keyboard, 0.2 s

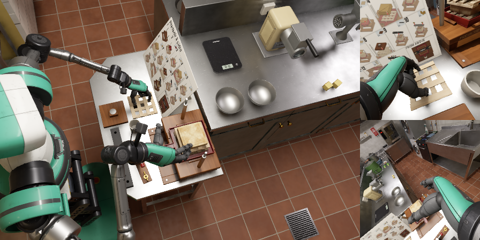R 59 888 352, 34 56 76, 84 18 -51, 96, tips 15 -12 123, 21 106 124, 4 106 125, -13 107 122, -28 104 102. L -71 1377 735, 10 95 -29, -95 0 -30, 37, tips 15 -11 124, 15 -82 125, 6 -43 74, -10 -40 66, -22 -40 59. Base. Camera 1424, 8 90 42, 100 -9 0

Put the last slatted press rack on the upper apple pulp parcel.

L> f5
